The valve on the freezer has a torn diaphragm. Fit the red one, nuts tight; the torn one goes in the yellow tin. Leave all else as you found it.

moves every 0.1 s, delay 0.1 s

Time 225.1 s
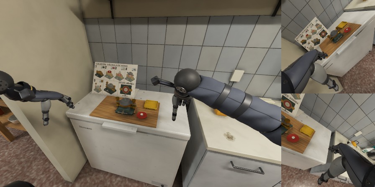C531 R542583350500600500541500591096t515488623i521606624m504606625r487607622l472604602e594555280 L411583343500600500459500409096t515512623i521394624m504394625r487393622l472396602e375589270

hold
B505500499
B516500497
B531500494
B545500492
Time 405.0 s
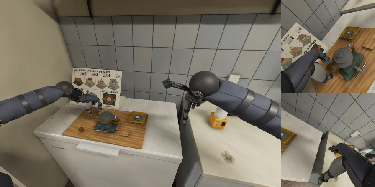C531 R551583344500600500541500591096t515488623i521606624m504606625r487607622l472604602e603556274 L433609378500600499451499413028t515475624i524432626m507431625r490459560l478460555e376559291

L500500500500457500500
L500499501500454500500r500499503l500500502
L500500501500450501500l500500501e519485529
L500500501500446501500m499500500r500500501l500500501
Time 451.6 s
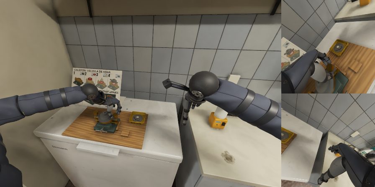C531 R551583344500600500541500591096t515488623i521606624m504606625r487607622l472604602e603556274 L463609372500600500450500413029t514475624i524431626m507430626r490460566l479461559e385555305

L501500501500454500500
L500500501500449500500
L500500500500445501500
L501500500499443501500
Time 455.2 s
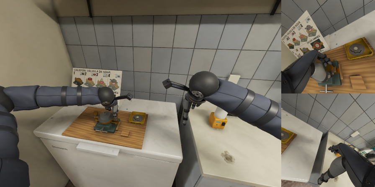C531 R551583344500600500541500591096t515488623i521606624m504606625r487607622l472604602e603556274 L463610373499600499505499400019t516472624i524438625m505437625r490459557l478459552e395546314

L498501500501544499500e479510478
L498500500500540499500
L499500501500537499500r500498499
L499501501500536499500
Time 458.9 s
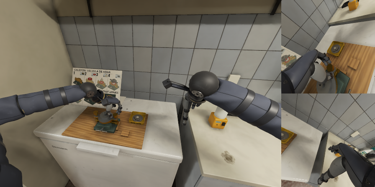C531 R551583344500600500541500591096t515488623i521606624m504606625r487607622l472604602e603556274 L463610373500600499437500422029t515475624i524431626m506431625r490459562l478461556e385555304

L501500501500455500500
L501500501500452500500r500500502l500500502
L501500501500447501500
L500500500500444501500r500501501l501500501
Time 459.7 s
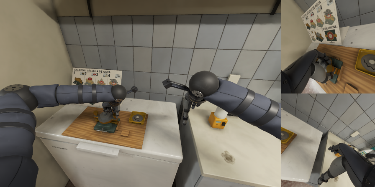C531 R551583344500600500541500591096t515488623i521606624m504606625r487607622l472604602e603556274 L463609373501600501572500431029t515475624i524431626m507431625r490460566l479461560e407550324

L500501499499443501500e545476516
L500499500500448501500e536484511
L501499500500459500500e526491507
L500500500500473500500
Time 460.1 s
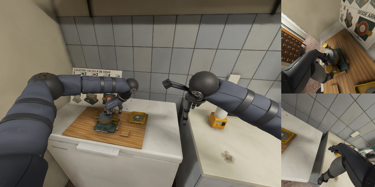C531 R551583344500600500541500591096t515488623i521606624m504606625r487607622l472604602e603556274 L463610373500600500600500506029t515475624i524431626m507431625r490460566l479461560e425543331

L500500500500488500500e507497501
hold
L500499500
hold
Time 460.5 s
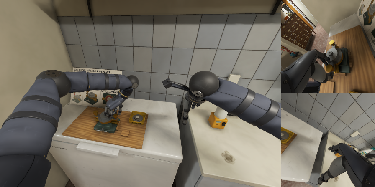C531 R551583344500600500541500591096t515488623i521606624m504606625r487607622l472604602e603556274 L463610373500600500595500530029t515475624i524431626m507431625r490460566l479461560e429541332

L500501500t500496500i500506500m500504500
L500502499
L500502499t500496500i500506500m500504500
Lt500501500i500506500m500505500
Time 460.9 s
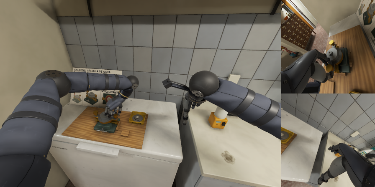C531 R551583344500600500541500591096t515488623i521606624m504606625r487607622l472604602e603556274 L463610373500600500595500530023t515473624i524436626m507434625r490460566l479461560e429541332

Li500501499
Lt500496499i499503499m500501500
L500501500500505499500t501486497i499506498m499503498r500500498l500500498
L501501500500515499500t502480495i499509498m499506497r500500497
L500500500500528500500t501485497i499508498m500505498l501500497
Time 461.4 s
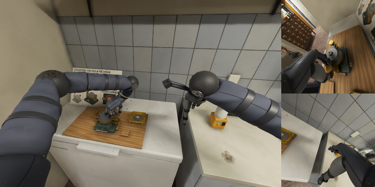C531 R551583344500600500541500591096t515488623i521606624m504606625r487607622l472604602e603556274 L463610373500600500596500527021t515473624i524438626m506436625r490460566l479461559e428541332

L499500500500542500500t500486496i498509497m500506498r500500497e481492492
L499500500500551500500r500500497l501500498
L499500500500556500500t501484495i498510497m500507497l500500498
L500501499500559500500t501481494i498511497m500507497r500500497l500500498
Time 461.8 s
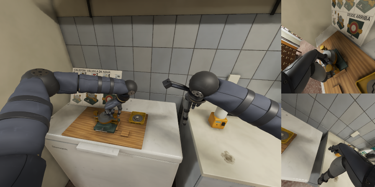C531 R551583344500600500541500591096t515488623i521606624m504606625r487607622l472604602e603556274 L463611373501600499596499471019t516472624i524438626m506437625r490460562l479461556e420539329

L499500499501559499500t501480494m500508497l500500498
L499500499500559499500i498512496r500499497l500500498
L499501500500559500500l500499498
L499500500501556500500t500481494l500499498
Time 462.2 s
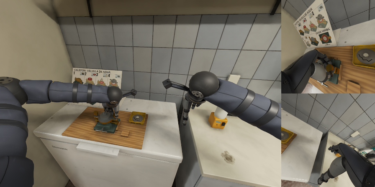C531 R551583344500600500541500591096t515488623i521606624m504606625r487607622l472604602e603556274 L463611373500600499538499408019t516471624i524437626m506437625r491460559l479460554e400543318

L499500499501550499500r499499498
L499501500500545499500
L499500500500541499500
L498500500500538499500r500498499l500499499
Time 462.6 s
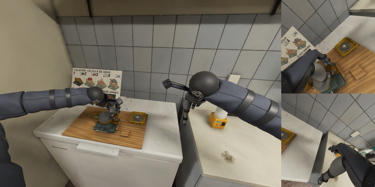C531 R551583344500600500541500591096t515488623i521606624m504606625r487607622l472604602e603556274 L463611372500600500463500407019t516471624i524438626m506437625r490459556l479459552e387551307

L498500501500537499500
L499500501499536499500
L499500501499534499500
L499500501500524499500
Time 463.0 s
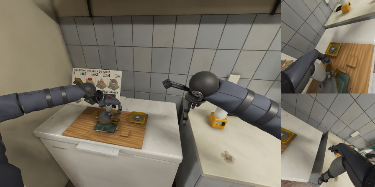C531 R551583344500600500541500591096t515488623i521606624m504606625r487607622l472604602e603556274 L463611372500600500419500441019t516471624i524438626m506437625r490457556l478458551e385552305

L499500501500511499500
hold
hold
L499500501499502500500
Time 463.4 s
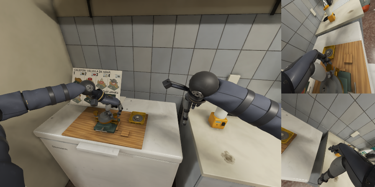C531 R551583344500600500541500591096t515488623i521606624m504606625r487607622l472604602e603556274 L463611373501600500408501460019t516471624i524438626m506437625r490457556l478458551e387553307

L499500501499518501500t500472489i497516494m499512494
L499500501500535501500t501467486i497519492m499515493
L499500501500544500500
L499500501500546499500
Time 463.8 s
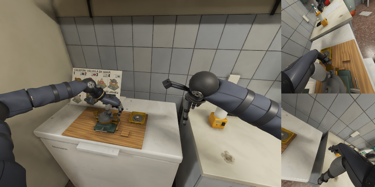C531 R551583344500600500541500591096t515488623i521606624m504606625r487607622l472604602e603556274 L463611373499600500401499485018t516470624i524437626m505437625r490457556l478458551e390553311

L500500501499544499500
L500500501499542500500
L500500500500541500500
L500500500500538500500t497469487i496520492e534498522
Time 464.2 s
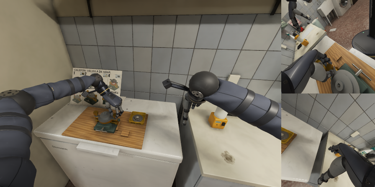C531 R551583344500600500541500591096t515488623i521606624m504606625r487607622l472604602e603556274 L463611373500600500412500548017t518469624i524437626m505438625r490457556l478458551e403553322

L500499500500535500500
L500499500500531500500
L500500500500526500500t493470487i498522492e524495511
L499499499500521501500t491470487
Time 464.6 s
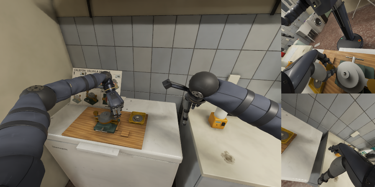C531 R551584344500600500541500591096t515488623i521606624m504606625r487607622l472604602e603556274 L463611373501600500447500585016t522469624i522436626m504439624r490457556l478458551e415554329

L499499499500513501500
L499500500499506500500t489470486i496521492
hold
Lt487470486i495520492
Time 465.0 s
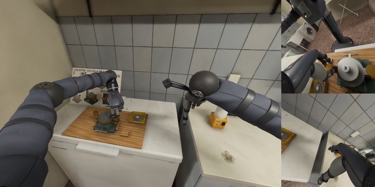C531 R551583344500600500541500591096t515488623i521606624m504606625r487607622l472604602e603556274 L463610373500600499465501594015t522468624i526438626m504439624r490457556l478458551e420552331

Lt489474489i496517493m502511494
L499499499501496500500t494489497i498507498m501505498
L499498499501490500500t500501500i500499500m500499500
L499498499500489500500t500502500i500499500m499499500
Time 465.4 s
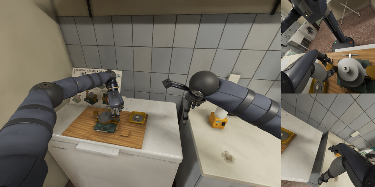C531 R551583344500600500541500591096t515488623i521606624m504606625r487607622l472604602e603556274 L463610373500600500461500592016t522469624i526437626m504438625r490457556l478458551e419552331

L499497499500490500500t500503500i500497500m500498500
L500491499500493500500t500503500i500497500m500497500
L500483499500496500500t497510500i499489499m501490499r500502504l500501503
L499476493500490500500t495512500i499488499m501484499
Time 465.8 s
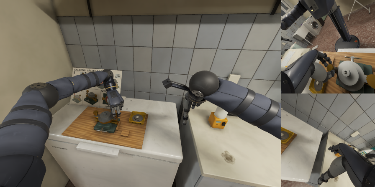C531 R551583344500600500541500591096t515488623i521606624m504606625r487607622l472604602e603556274 L463607372500600500449500586027t522474624i526431626m504433625r490457556l478459551e416551329

L498471485500478500500t495510500m502489500r500502507l501502506
L495469477500465500500t496505500i499496500l500501504e451489467
L493469470500454500500r500500503l500500503
L493471467499449499500r500500502l500500502
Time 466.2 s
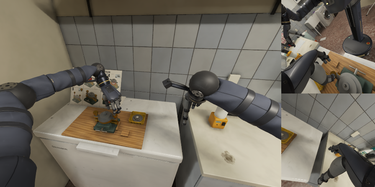C531 R551583344500600500541500591096t515488623i521606624m504606625r487607622l472604602e603556273 L461596365499600501420499560047t516484624i524422625m506422625r490459563l478460557e403547321

L494473467499448499500t499500500r500500502
L494475466499451499500
L495476465499455499500r500500502l501500501
L496482471499466500500
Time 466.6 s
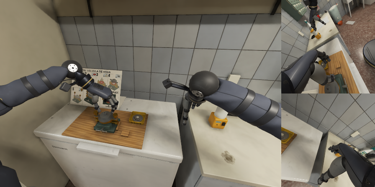C531 R551583344500600500541500591096t515488623i521606624m504606625r487607622l472604602e603556274 L458584351500600500400500490047t515484624i524422625m506422625r490459565l478461558e382553300

L497490478499479500500l500500501
L498496488499490500500
hold
hold
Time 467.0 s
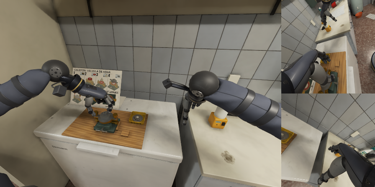C531 R551583344500600500541500591096t515488623i521606624m504606625r487607622l472604602e603556274 L457580343501600500407501463047t515484624i524422625m506422625r490459566l478461559e376559290

L501500500500500500500
hold
hold
hold
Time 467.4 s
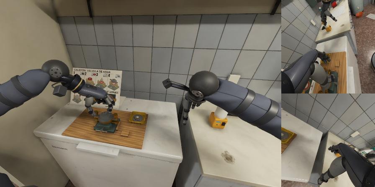C531 R551583344500600500541500591096t515488623i521606624m504606625r487607622l472604602e603556274 L457580343501600500407501463047t515484624i524422625m506422625r490459566l478461559e376559290

hold
hold
hold
hold
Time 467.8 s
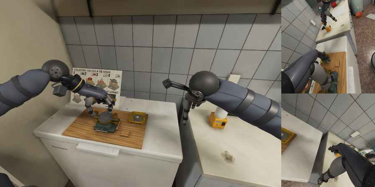C531 R551583344500600500541500591096t515488623i521606624m504606625r487607622l472604602e603556274 L457580343501600500407501463047t515484624i524422625m506422625r490459566l478461559e376559290

hold
hold
hold
hold
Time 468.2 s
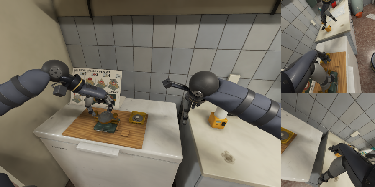C531 R551583344500600500541500591096t515488623i521606624m504606625r487607622l472604602e603556274 L457580343501600500407501463047t515484624i524422625m506422625r490459566l478461559e376559290

done
